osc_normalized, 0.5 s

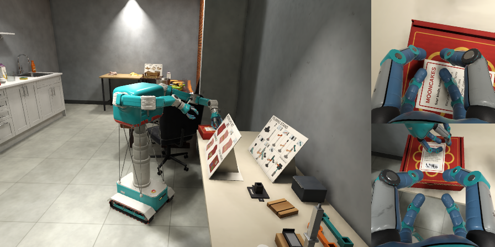R 501 68 182, 61 55 -57, 16 -79 -60, 41, tips 0 -27 123, 26 0 123, 0 27 123, -27 0 123. L 664 174 76, 46 -44 -77, -10 -89 45, 31, tips 0 22 123, 22 0 123, 0 -22 123, -22 0 123. Base. Camera 1246 -1497 700, -44 84 -32, 88 48 3

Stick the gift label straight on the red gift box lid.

[0.000, 0.000, 0.000, 0.000, 0.000, 0.000, 0.35, 0.000, 0.000, 0.000, 0.000, 0.000, 0.000, 0.000, 0.000, 0.000, 0.000, 0.000, 0.000, -0.141, -0.120, 0.001, 0.000, 0.000, 0.000, 0.44, 0.000, 0.000, 0.000, 0.000, 0.000, 0.000, 0.000, 0.000, 0.000, 0.000, 0.000, 0.000, 0.000, 0.000, 0.000]
